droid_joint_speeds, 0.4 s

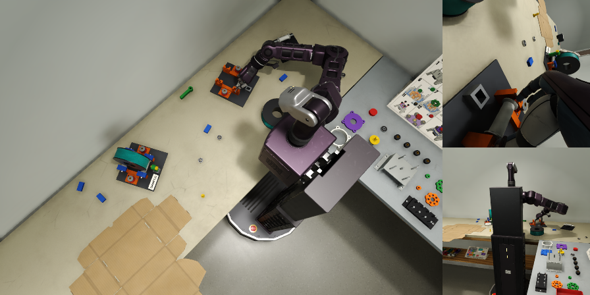R joints 35 64 -51 105 102 -54 -96, 435 -193 59, 42 14 -90, -31 95 0, 41, tips 11 3 105, 11 75 105, 5 38 53, -9 36 47, -18 35 43. Torso joints 691. Base. Camera -3 358 1305, 21 -20 -96, -70 -71 -1

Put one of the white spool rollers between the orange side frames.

[0.01, 0.01, 0.01, 0.01, 0.01, -0.01, 0.01, 0.39, 0.004, -0.003, 0.000, 0.007, 0.007, 0.000, 0.000, 0.001, 0.015, 0.000, -0.004, 0.008, 0.001, -0.007, 0.013, 0.000, 0.000, 0.000, 0.000]
